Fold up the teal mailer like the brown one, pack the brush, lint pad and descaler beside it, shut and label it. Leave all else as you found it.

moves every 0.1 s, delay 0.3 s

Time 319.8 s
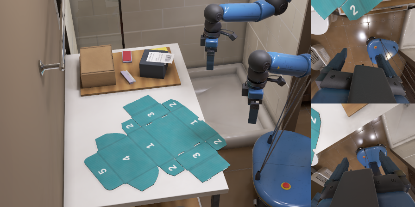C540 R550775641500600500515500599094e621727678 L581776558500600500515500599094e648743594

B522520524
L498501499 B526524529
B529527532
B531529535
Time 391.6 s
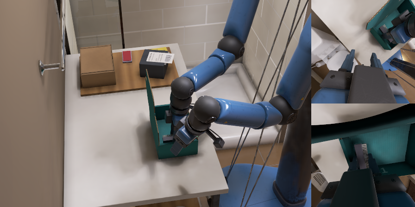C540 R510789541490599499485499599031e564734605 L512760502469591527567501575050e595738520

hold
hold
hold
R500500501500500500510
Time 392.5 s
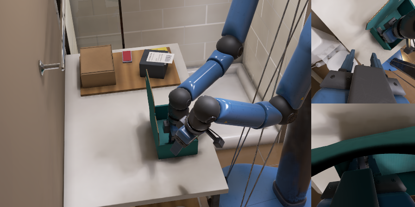C540 R507801541490599498485500599036e563733605 L512760502469591527567501575050e595738520

R505456501
R509448504
R511451510500498500500
R506467526500493500500
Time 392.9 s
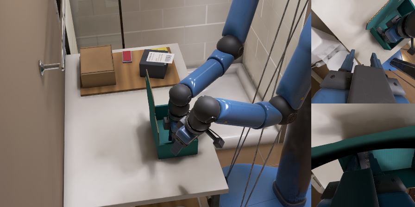C540 R508794541489599498485500599038e563734605 L512760502469591527567501575050e595738520

R499483543501488499503
R495493552501486499500
R494497554500485500505
R494498554500485500500
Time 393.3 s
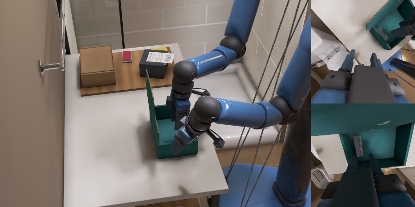C540 R511777550489599497478500597038e567736610 L512760502469591527567501575050e595738520

R495498554501485500500
R495498553501485500500
R494498553501485500503
R492498553501486500500
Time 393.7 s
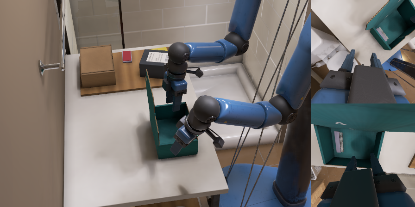C540 R508775570490599495459501591043e572740623 L512760502469591527567501575050e595738520

R488499552501486500500
R483499550501486500500
R478499549500486500503
R476499548501486500500
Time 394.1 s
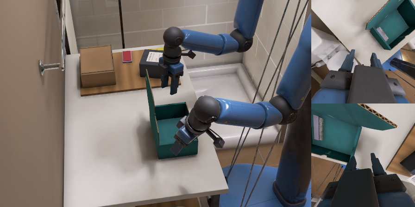C540 R505774594492599493439500579046e578742631 L512760502469591527567501575050e595738520

R476500548501486500500
R475499548501486500500
R475499549501486500503
R476499549500486501500
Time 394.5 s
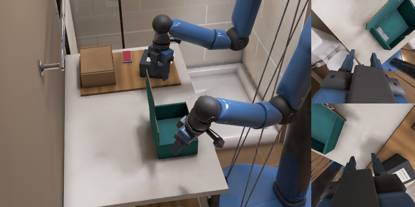C540 R495774618494599491421500562049e574742634 L512760502469591527567501575050e595738520

R476499548500486501500
R475499548501486500500
R475499549501486500503
R476499548501486500500
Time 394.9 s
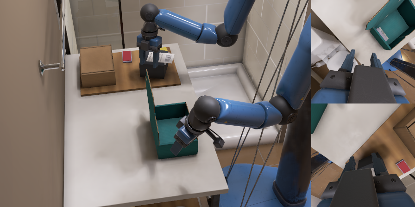C540 R485774637495599490411500546052e564739638 L512760502469591527567501575050e595738520

R476499548501486500500
R476499548501487501500
R476499548500487501504
R476499548500486500500
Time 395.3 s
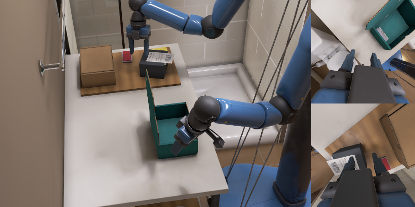C540 R473773661498599490403501523055e551734645 L512760502469591527567501575050e595738520

R478502546501486500500
R483517535501490501500
R489531521501494501500
R495523510
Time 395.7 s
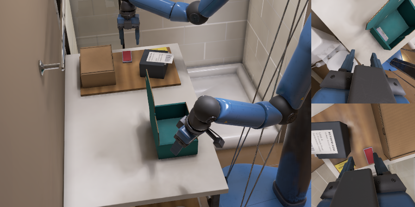C540 R462773682500599489400501501059e537724657 L512760502469591527567501575050e595738520

R498507502
hold
hold
hold
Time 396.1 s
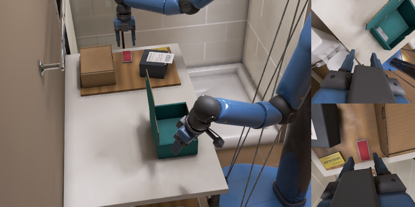C540 R457783691501599490400500493059e529716663 L512760502469591527567501575050e595738520

hold
hold
R499500500
hold
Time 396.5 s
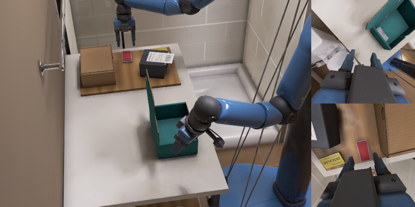C540 R458782691500599490400500493059e529716663 L512760502469591527567501575050e595738520

hold
hold
R501511500500499500500
R501521501
R500524501500499500500
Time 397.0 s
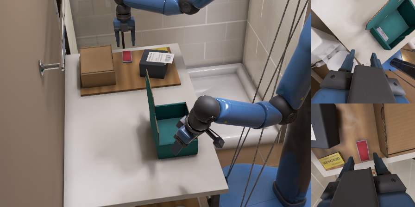C540 R457783691500599490400500494059e529715663 L512760502469591527567501575050e595738520

R499524501
R500524500
R500522500
R500513500
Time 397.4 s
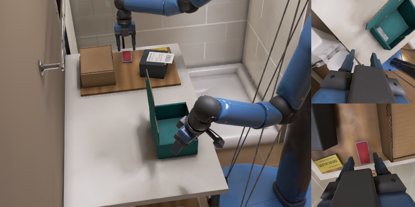C540 R457790691501599490400500492059e528714664 L512760502469591527567501575050e595738520

hold
hold
R501499500500500500497
R500500500500500500497
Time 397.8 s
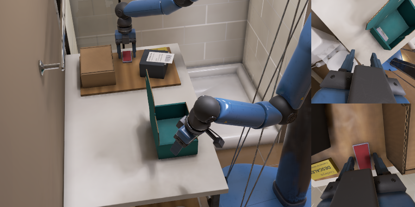C540 R457799691501599490400500492059e523708666 L512760502469591527567501575050e595738520

R500500500
hold
R500500500500500500497
R500499500500500500497
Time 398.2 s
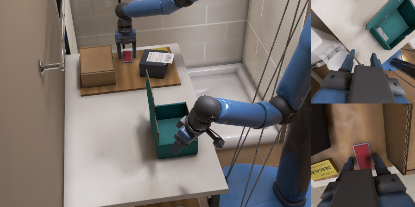C540 R457799691501599490400500492059e523708666 L512760502469591527567501575050e595738520

R500499500500500500497
R501500500500500500497
R500500500500500500497
R500500500500500500497
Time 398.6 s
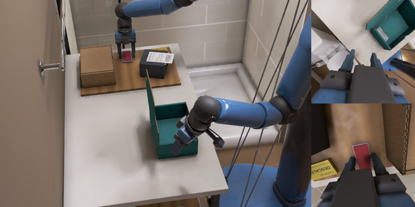C540 R457799691501599490400500492053e523708666 L512760502469591527567501575050e595738520

R500499500500500500497
R501500500500500500497
R500500500500500500497
R500499500500500500497
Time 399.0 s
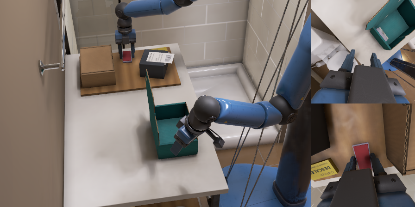C540 R457799691501599490400500492047e523708666 L512760502469591527567501575050e595738520

R500499500500500500497
R500500500500500500497
R500500500500500500497
R500500500500500500497
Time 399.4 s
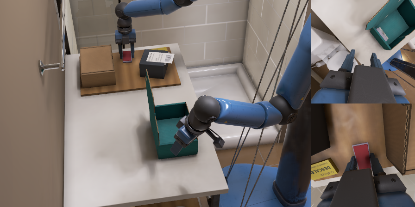C540 R457799691501599490400500492044e523708666 L512760502469591527567501575050e595738520

R501499500500500500497
R501499500500500500497
R500500500500500500497
R499500500500500500497
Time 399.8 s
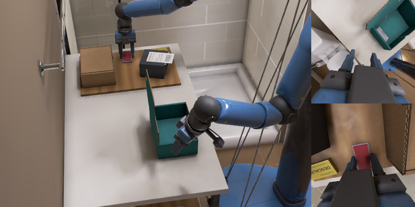C540 R457799691501599490400500492043e523708666 L512760502469591527567501575050e595738520

R500500500500500500497
hold
hold
R501499500500500500497
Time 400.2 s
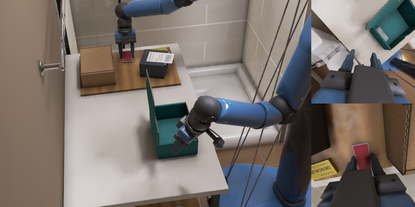C540 R457799691501599490400500492043e523708666 L512760502469591527567501575050e595738520

R502499500500500500497
R501499500500500500497
R500500500500500500497
R500500500500500500497
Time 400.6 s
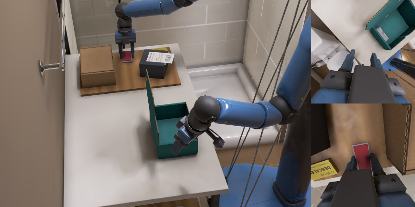C540 R457799691501599490400500492043e523708666 L512760502469591527567501575050e595738520

R500500500500500500497
R500491500500500500497
R500476500500500500497
R501466500500500500497
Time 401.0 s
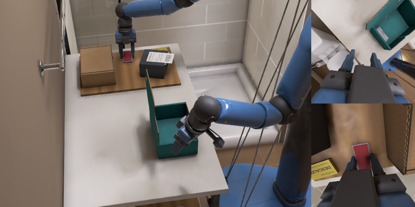C540 R458799691501599490400500492043e524709666 L512760502469591527567501575050e595738520

R502459498500500500497
R504453495499501500497
R510461484499505500497
R518478468500510499497
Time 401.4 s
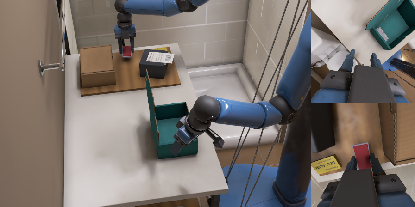C540 R457790691501600490400500492043e528714664 L512760502469591527567501575050e595738520

R524492457500514499497
R526497453500515500497
R527500453499515500500
R527501454499515499500
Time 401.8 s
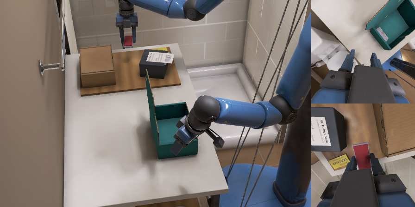C540 R462774684500599490400500500043e536723658 L512760502469591527567501575050e595738520

R526501454499515499497
R526501454499515500497
R526501454500515500497
R527500454500514499497
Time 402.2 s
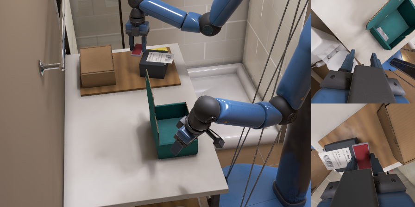C540 R474774663497599490403499523043e550734647 L512760502469591527567501575050e595738520

R527500454499514499497
R526501454499515500497
R526501454499515500497
R525500454499515500500
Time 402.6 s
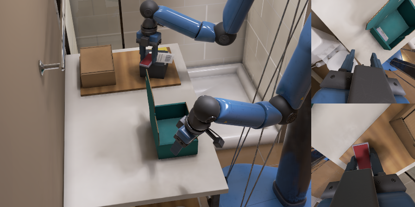C540 R486774643495600492410499544043e564739639 L512760502469591527567501575050e595738520

R522501453499515500497
R518502451499515500497
R513502449500515499497
R508503448500516499497
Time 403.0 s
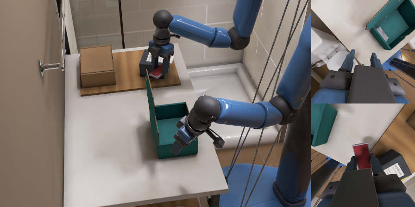C540 R496774625493599492421499561043e577742635 L512760502469591527567501575050e595738520

R506504447499516500497
R505504448499516500500
R505503448499516500500
R505503447499516500500
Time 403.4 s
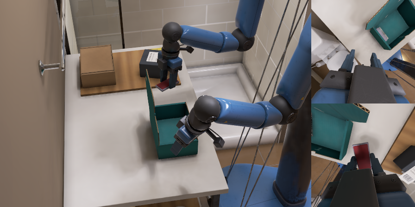C540 R504775601492600495440499580043e579742632 L512760502469591527567501575050e595738520

R505503446499516500500
R505503447499516500500
R503511452500514500500
R499524460500511500500
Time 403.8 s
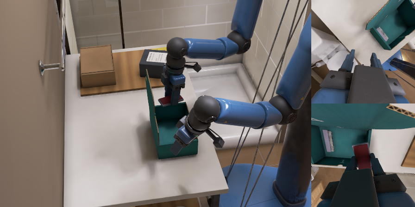C540 R507776581490599496459499591043e574741626 L512760502469591527567501575050e595738520

R494536474499507500500
R489546489
R490543498
R495531500
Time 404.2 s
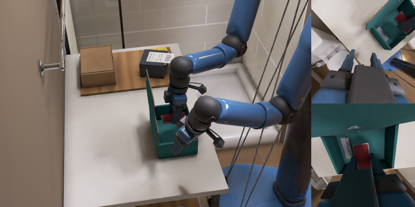C540 R509782557490599499482499598043e569738615 L512760502469591527567501575050e595738520

R499518500
hold
hold
R500500501
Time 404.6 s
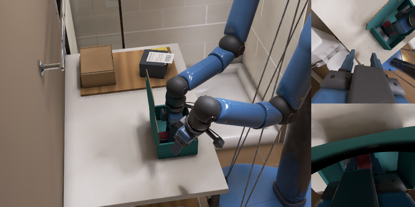C540 R506799554490599499485500599043e566737613 L512760502469591527567501575050e595738520

hold
hold
R500500500500500500510
R500500500500500500507
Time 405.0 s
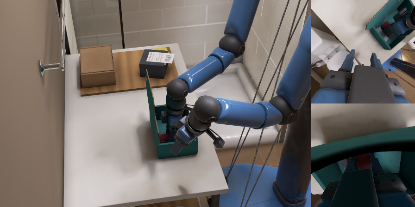C540 R506801554490599498485500599043e566737613 L512760502469591527567501575050e595738520

hold
hold
hold
hold
R501494500
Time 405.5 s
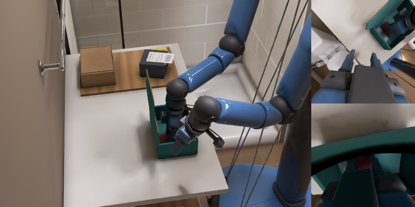C540 R506801554490599498485500599043e566737613 L512760502469591527567501575050e595738520

R503475500
R505457501
R508449503
R510453509
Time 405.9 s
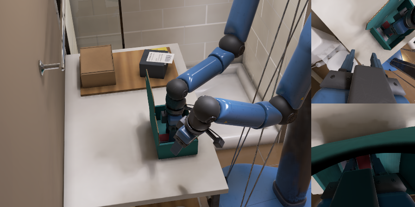C540 R506801554490599498485500599050e567737613 L512760502469591527567501575050e595738520

R506468525
R500483542500500500503
R496492551
R494497552501499500504
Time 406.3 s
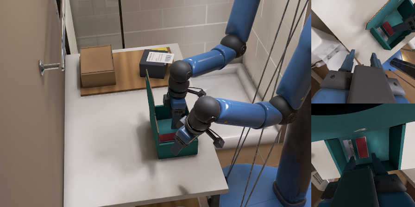C540 R509780556489599498485500599050e568738615 L512760502469591527567501575050e595738520

R494498552
R495498552
R495498552501499500500
R494498552501499500503
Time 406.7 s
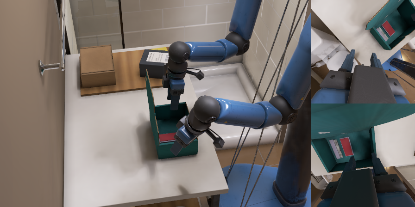C540 R507775577489599498484500599054e574741625 L512760502469591527567501575050e595738520

R494499552
R494499553500499500500
R494499553
R494499552501500500503
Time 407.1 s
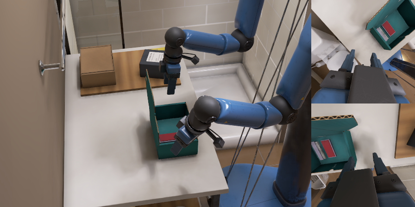C540 R505774600489599498483500598057e580742632 L512760502469591527567501575050e595738520

R494499552
R494499552501499500500
R494499553
R494499553501499500503
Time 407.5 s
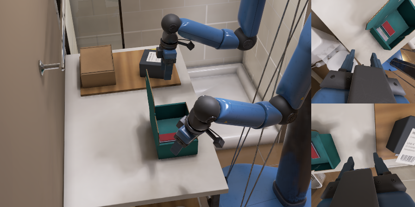C540 R502774620490599497482501598060e582742635 L512760502469591527567501575050e595738520

R494500553
R494500553
R494499553
R494499553501499500503
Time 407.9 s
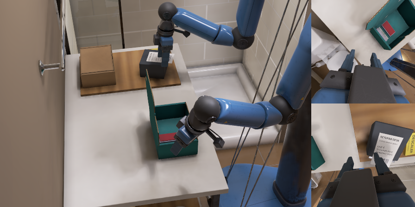C540 R499773646490599497480501598063e580742637 L512760502469591527567501575050e595738520

R494499552
R494499552
R494499553
R494504550501499500500
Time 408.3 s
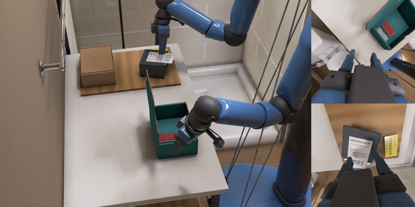C540 R496773669490599497479500598066e572741642 L512760502469591527567501575050e595738520

R495520537
R497531522
R499521509
R500506502
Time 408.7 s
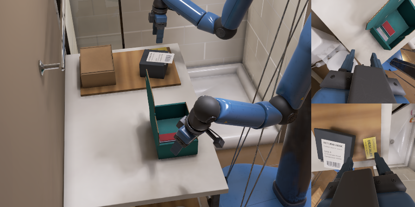C540 R494774691490599497478500598066e564738651 L512760502469591527567501575050e595738520

hold
hold
hold
hold
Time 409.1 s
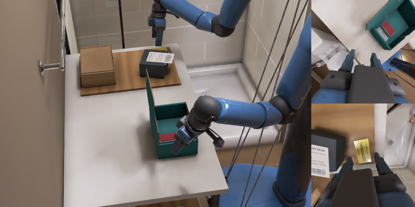C540 R493782697490599498478500598066e563737653 L512760502469591527567501575050e595738520

R499500501
hold
hold
R500501500
